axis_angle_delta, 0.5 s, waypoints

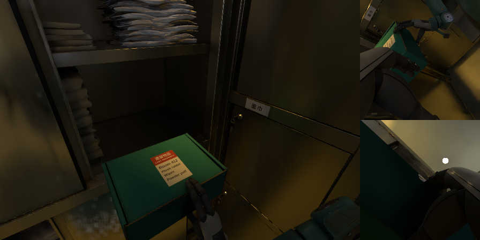R 359 -244 209, 99 -1 12, -12 1 99, 96, tips 15 -11 122, 21 113 119, 4 104 126. L 319 117 304, 17 2 -99, -2 100 1, 96, tips 16 12 123, 21 -106 124, 4 -107 125. Base. Head -34 29. Camera 116 -54 621, 72 -50 -48, -57 -82 0

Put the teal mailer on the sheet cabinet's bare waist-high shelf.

right position: 0.0 0.2 0.1; rotation: 0.06 -0.99 -0.14 0.4; gripper: 9.0; thumb: -0.1 1.8 0.3; index: 0.0 -0.8 0.3; middle: 0.0 -1.0 0.2
left position: 0.0 0.2 0.0; rotation: -0.86 -0.50 0.05 0.2; thumb: 0.1 0.0 0.0; index: 0.0 0.0 0.0; middle: 0.0 0.1 0.0
base: 0.5 -2.4 -2.0
